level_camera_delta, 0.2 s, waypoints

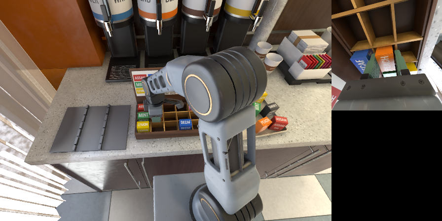R -42 580 409, 0 100 0, 6 0 -100, 38. Base. Head -4 53. Camera 645, 0 80 60, 100 0 0

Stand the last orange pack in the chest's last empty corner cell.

R503480500500500500505 B500500500
